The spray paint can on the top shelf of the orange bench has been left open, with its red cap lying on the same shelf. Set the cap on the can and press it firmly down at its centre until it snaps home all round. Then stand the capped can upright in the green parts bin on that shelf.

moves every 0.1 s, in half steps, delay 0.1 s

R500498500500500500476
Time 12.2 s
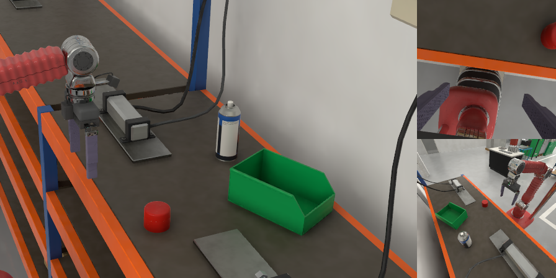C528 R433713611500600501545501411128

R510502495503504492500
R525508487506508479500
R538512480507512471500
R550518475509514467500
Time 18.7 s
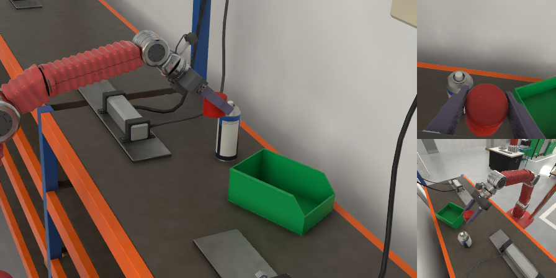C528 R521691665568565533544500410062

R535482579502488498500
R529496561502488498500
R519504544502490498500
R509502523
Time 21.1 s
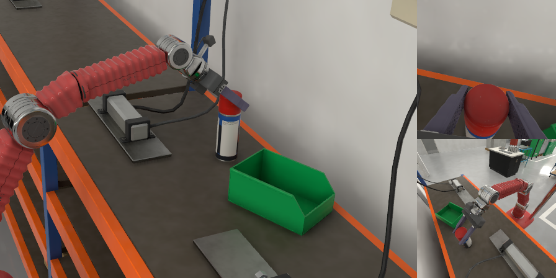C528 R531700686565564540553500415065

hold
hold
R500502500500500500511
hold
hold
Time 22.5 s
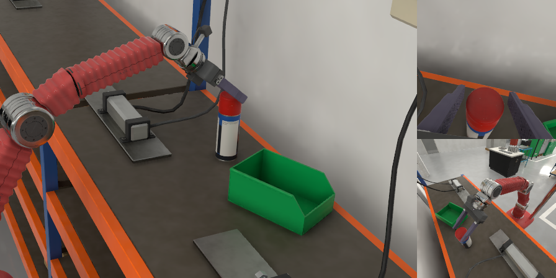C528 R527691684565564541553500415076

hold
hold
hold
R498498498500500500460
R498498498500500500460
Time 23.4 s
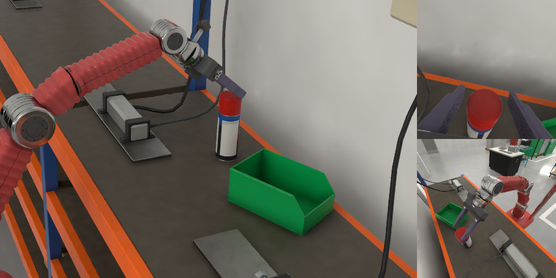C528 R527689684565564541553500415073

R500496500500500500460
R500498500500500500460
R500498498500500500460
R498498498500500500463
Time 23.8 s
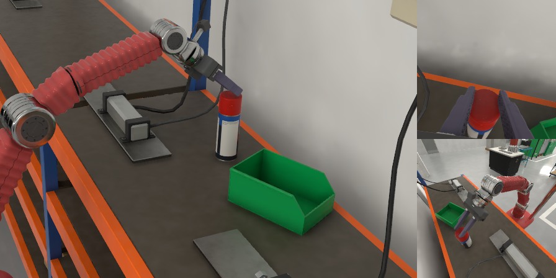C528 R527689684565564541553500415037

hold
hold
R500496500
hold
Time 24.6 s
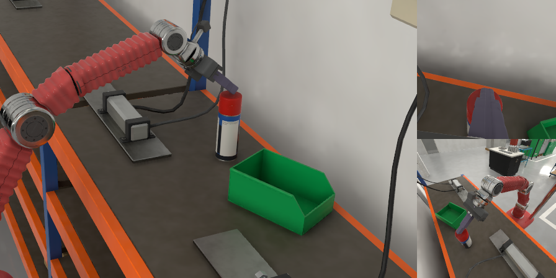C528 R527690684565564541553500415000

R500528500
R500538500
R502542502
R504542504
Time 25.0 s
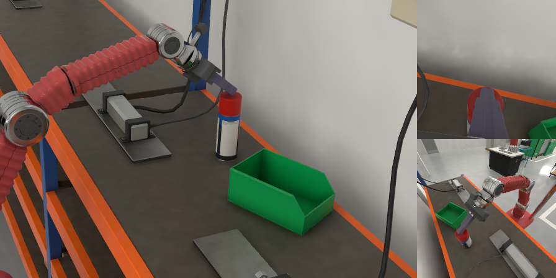C528 R526690684567562542553500415000

R506528503
R506502503
R506488501
R502486500
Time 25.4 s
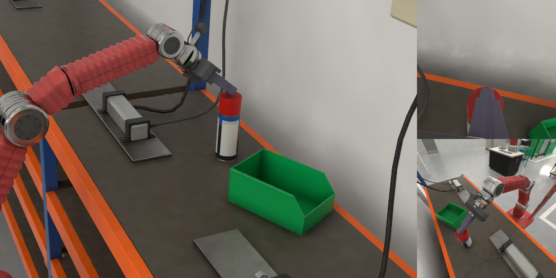C528 R526690684566563541553500415000

hold
hold
R498498500500500500540
R498498500500500500540
R500496500500500500540
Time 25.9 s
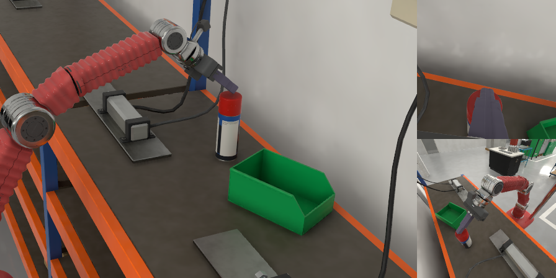C528 R526689684565564541553500415000

R500496500500500500540
R500498500500500500540
R498498500500500500540
R498498500500500500540
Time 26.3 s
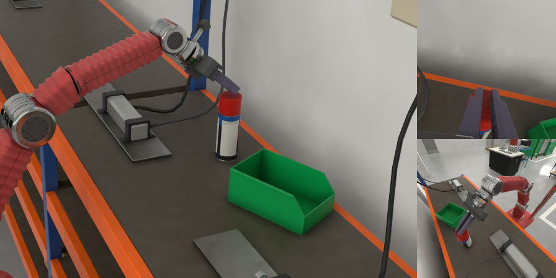C528 R527689684565565541553500415019

R498496498500500500540
R500496498500500500540
R500496500500500500540
R500498500500500500534
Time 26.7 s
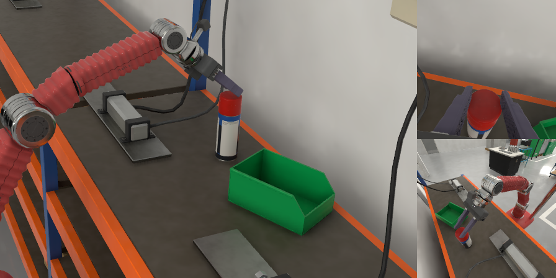C528 R527688684565565540553500415055

hold
hold
hold
R500502500
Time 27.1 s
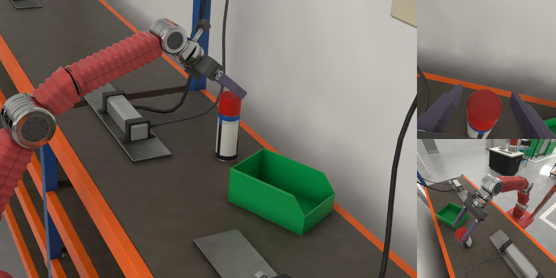C528 R527688684565565540553500415084

R502520502504500496500
R507544505505500491500
R509564507505500489500
R511578509507498489500
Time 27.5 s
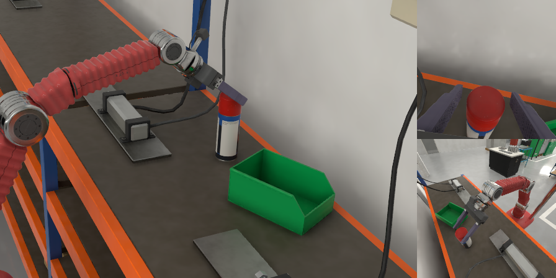C528 R528695685567561542553500415084

R509576507507498489500
R509566505505500491500
R507550505505500491500
R504534504505500491500
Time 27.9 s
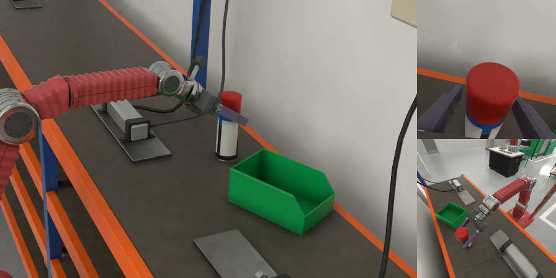C528 R530712686571554545553500415084

R502516502503500494500
hold
R498498500
hold
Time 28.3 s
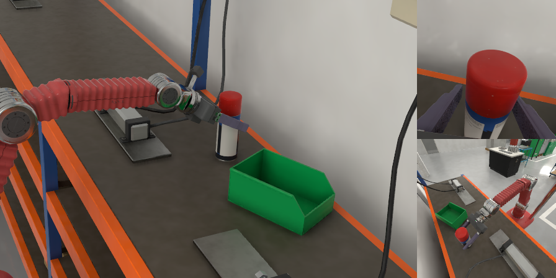C528 R531715687573550546553500415084

hold
hold
R500498500500500500470
hold
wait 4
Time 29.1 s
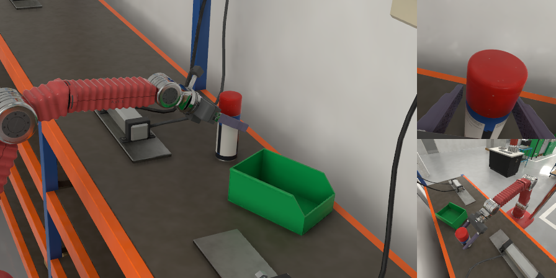C528 R531715687573550546553500415077

hold
hold
R500486498500502500500
R501464494500508500500
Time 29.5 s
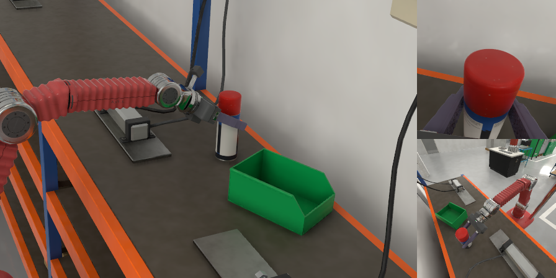C528 R531715687573550546553500415066

R507436487500510500500
R511418475500510500500
R522414457502510498500
R530416442502512498500
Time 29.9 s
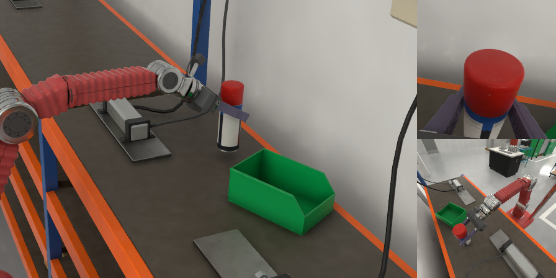C528 R532704684576551541548500412065

R537428430500512500500
R542438421500510500500
R543450415500510498500
R545462411500512498500
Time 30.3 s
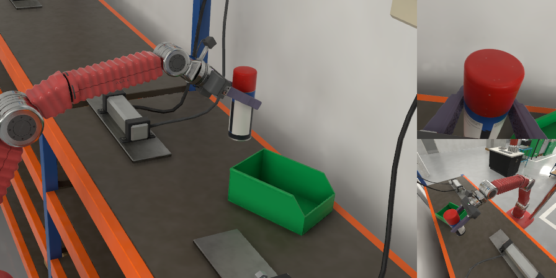C528 R540689670579551535541501409065

R547470409500512498500
R548478406500512500500
R548486404500510500500
R546492405500510498500
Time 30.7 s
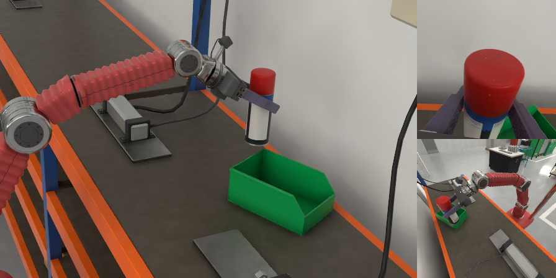C528 R551683650581551529533500406065

R545500409500512498500
R541504417500512500500
R535510430500512500500
R526510445500512500500
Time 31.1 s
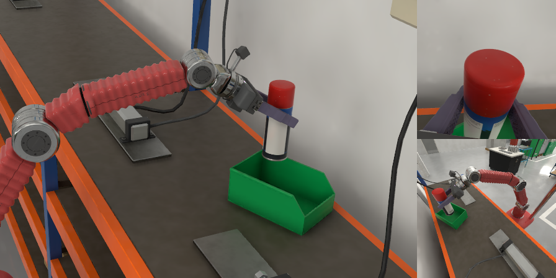C528 R561684630583550522526500403065

R514506464500508500500
R507502487
R500496498
hold
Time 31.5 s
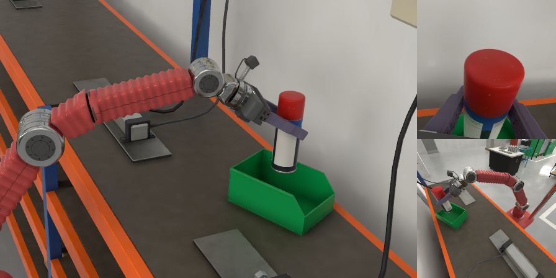C528 R566686622585550518520500402065

hold
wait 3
R496494500
hold
hold
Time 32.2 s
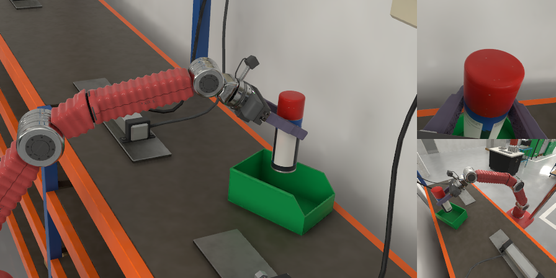C528 R566686623585550518520500402065

hold
R498518500
R498544500
R498562500
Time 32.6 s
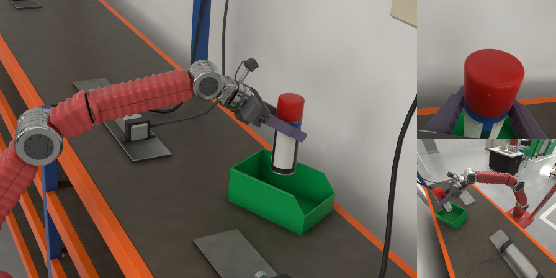C528 R566689623585550518520500402065

R498570498
R498572498
R496566500
R496552500
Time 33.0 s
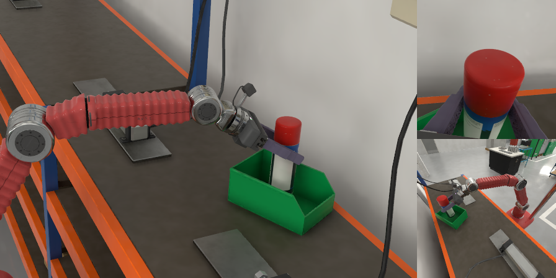C528 R566705623585550517520500402065

R498540500
R498526498
R498512498
hold
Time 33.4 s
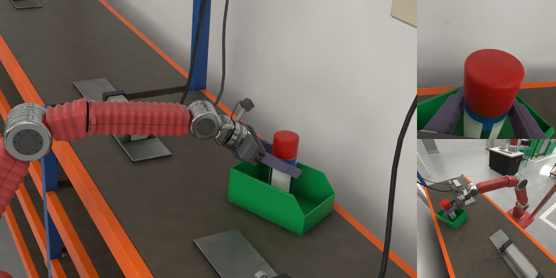C528 R566714623585550517520500402066

hold
R498502500498500500519
hold
R500502500
hold
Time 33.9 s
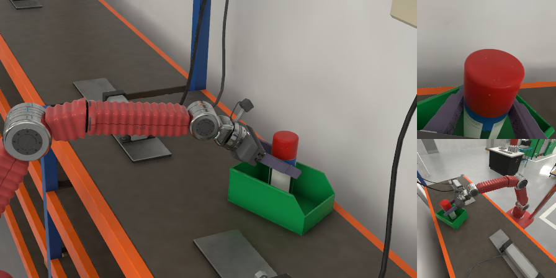C528 R565714623585550517520500402065

hold
R498498500500500500500
hold
hold
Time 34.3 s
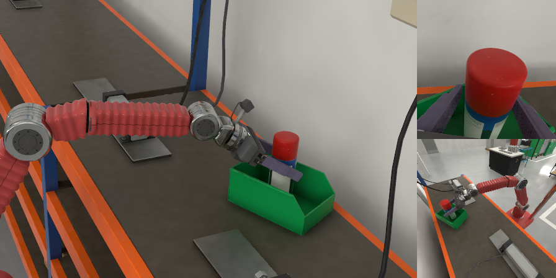C528 R566714623585550517520500402084

R496496498
R479482496
R459464492
R440450488
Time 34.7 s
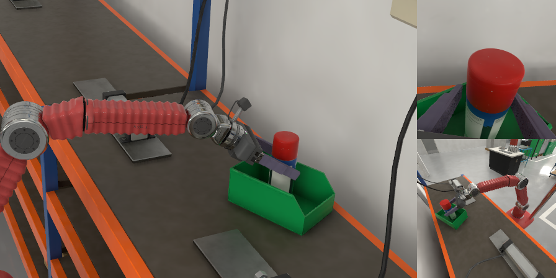C528 R563712622585550517520500402084

R432444485
R428440486
R428442486
R436450487
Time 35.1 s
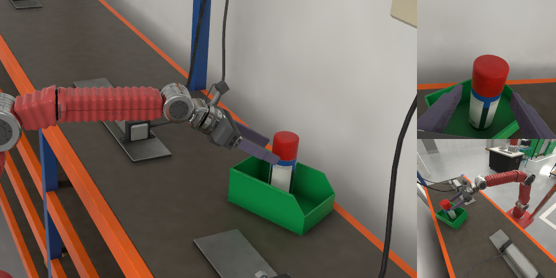C528 R548700619585550517520500402084

R451460489
R473478495
R490492499
hold
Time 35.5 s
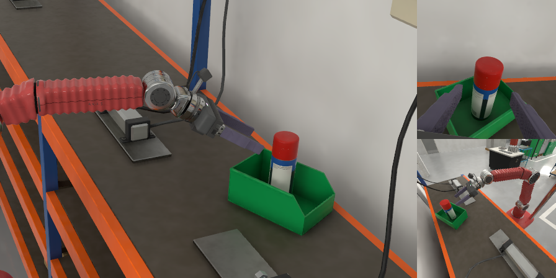C528 R539694617585550517520500402084

hold
hold
hold
R502498500
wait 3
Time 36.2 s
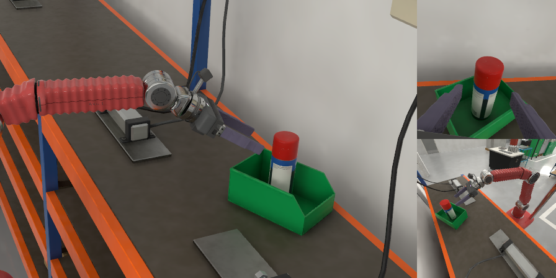C528 R539694617585550517520500402084

hold
hold
hold
hold
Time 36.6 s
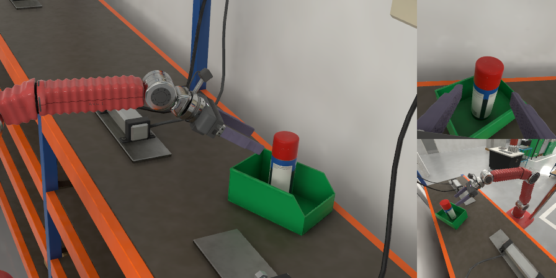C528 R539694617585550517520500402084

hold
hold
hold
hold
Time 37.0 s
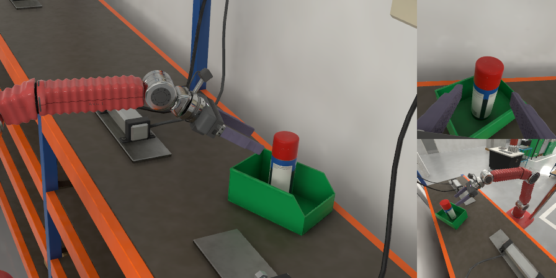C528 R539694617585550517520500402084

done
